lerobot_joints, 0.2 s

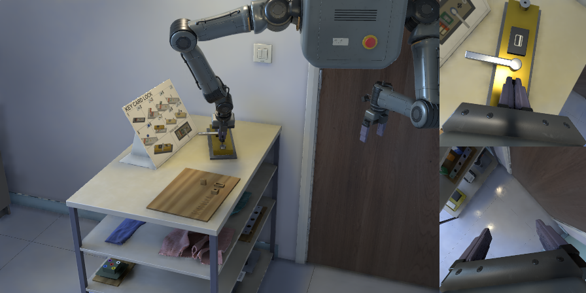R joints -34 6 -20 124 34 -82 127, 235 -176 107, 9 7 -99, 63 -78 1, 94. L joints -27 81 -43 111 8 -30 -93, 257 456 81, 44 6 -89, 14 -99 0, 6. Torso joints 607. Base. Camera -1853 307 1040, 90 7 -43, 7 -100 -1
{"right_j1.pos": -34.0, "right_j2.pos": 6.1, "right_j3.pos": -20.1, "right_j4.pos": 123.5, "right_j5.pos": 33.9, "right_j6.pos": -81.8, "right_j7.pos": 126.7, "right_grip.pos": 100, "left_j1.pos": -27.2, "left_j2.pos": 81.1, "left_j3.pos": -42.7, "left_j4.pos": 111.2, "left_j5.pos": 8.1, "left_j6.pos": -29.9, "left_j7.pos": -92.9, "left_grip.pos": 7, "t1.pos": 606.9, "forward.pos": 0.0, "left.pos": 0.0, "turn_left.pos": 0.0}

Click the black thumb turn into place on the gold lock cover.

{"right_j1.pos": -34.0, "right_j2.pos": 6.1, "right_j3.pos": -20.1, "right_j4.pos": 123.5, "right_j5.pos": 33.9, "right_j6.pos": -81.8, "right_j7.pos": 126.8, "right_grip.pos": 100, "left_j1.pos": -27.4, "left_j2.pos": 80.6, "left_j3.pos": -42.9, "left_j4.pos": 110.6, "left_j5.pos": 8.7, "left_j6.pos": -29.6, "left_j7.pos": -93.5, "left_grip.pos": 0, "t1.pos": 606.8, "forward.pos": 0.0, "left.pos": -0.1, "turn_left.pos": 0.0}
